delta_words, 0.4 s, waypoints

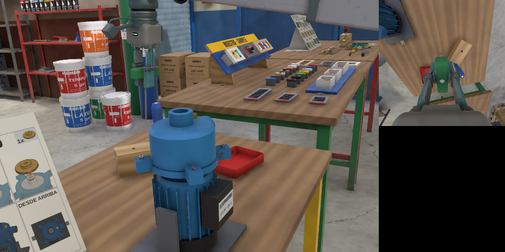R -116 159 854, -7 100 3, -74 -7 67, 20. Base. Camera 451, -2 31 95, 100 5 0

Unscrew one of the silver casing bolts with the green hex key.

R right 40 up 49 near 99 tipnear 3 cw 35 tipright 3 close 9 B500500500
